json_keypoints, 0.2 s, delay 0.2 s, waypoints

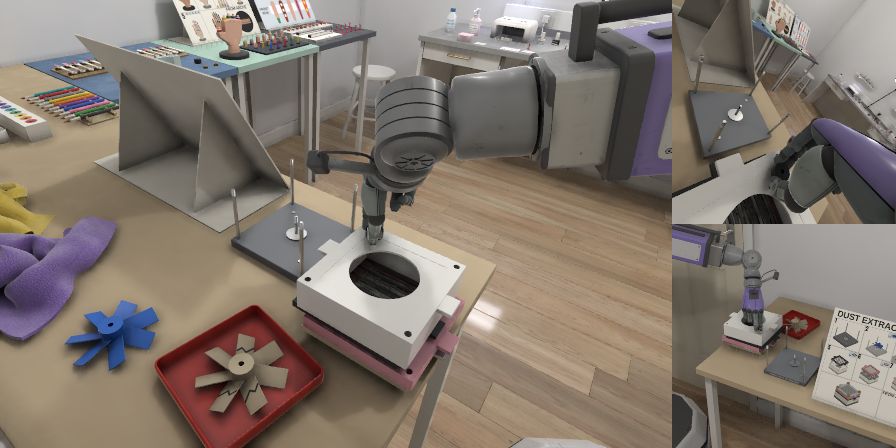R 577 82 877, 0 -1 -100, 47 -88 1, 16, tips 15 30 122, 23 59 122, 6 62 122, -8 29 65, -17 31 56. Base. Camera 391 517 1216, 40 -71 -58, -85 -52 5
{"arm": {"points": [576.2, 83.1, 996.9, 568.2, 98.1, 876.8, 585.2, 66.2, 877.1], "thumb": [15.3, 29.8, 121.6], "index": [22.9, 59.4, 122.0], "middle": [6.0, 62.5, 122.5], "ring": [-8.3, 28.5, 64.8], "little": [-16.8, 30.7, 55.9]}, "base": [0.0, 0.0, 0.000]}

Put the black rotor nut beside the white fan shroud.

{"arm": {"points": [576.5, 82.8, 992.9, 571.7, 91.6, 872.9, 581.7, 72.6, 873.0], "thumb": [17.1, 49.6, 114.7], "index": [22.4, 51.2, 120.2], "middle": [5.2, 51.7, 117.7], "ring": [-8.5, 28.7, 63.9], "little": [-16.3, 30.6, 56.6]}}
